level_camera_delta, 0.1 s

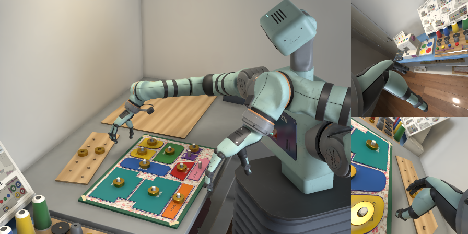R -207 816 1459, 1 100 0, -88 1 -47, 52, tips 13 7 104, 20 71 105, 6 71 105. L 108 492 716, 1 100 0, 87 0 49, 81, tips 13 10 103, 18 -89 104, 3 -90 105. Base. Camera 885, 0 44 90, 100 0 0

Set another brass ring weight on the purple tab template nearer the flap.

R440506498501516501501t500499500i500500500m500500500 L500500500 B500500500
